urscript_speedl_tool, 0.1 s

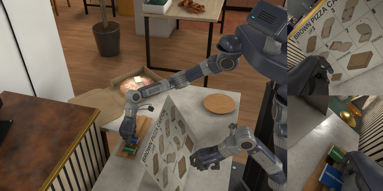R -122 1111 1035, -1 100 0, -30 0 -95, 25, tips 16 19 107, 16 74 107, 6 44 71, -10 40 64, -21 40 57. L 193 974 744, -10 99 -3, 98 10 -16, 38, tips 15 -10 113, 15 -83 114, 6 -44 74, -10 -40 66, -21 -39 59. Base. Camera 1121, -3 62 79, 100 5 0

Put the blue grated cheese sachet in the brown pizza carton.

speedl(in_tool([-0.003, 0.002, -0.066, 0.00, 0.00, 0.00]), a=5) # right
rq_move(228) # right
set_thumb([0.000, 0.000, 0.000]) # right
set_index([0.000, 0.000, 0.000]) # right
set_middle([0.000, 0.000, -0.010]) # right
set_ring([0.000, 0.000, 0.000]) # right
set_little([-0.005, 0.010, -0.016]) # right
speedl(in_tool([0.000, 0.000, 0.000, 0.00, 0.00, 0.00]), a=5) # left
rq_move(155) # left
set_thumb([0.000, 0.000, 0.000]) # left
set_index([0.000, 0.000, 0.000]) # left
set_middle([0.000, 0.000, 0.000]) # left
set_ring([0.000, 0.000, 0.000]) # left
set_little([0.000, 0.000, 0.000]) # left
set_base([0.000, 0.000, 0.00])
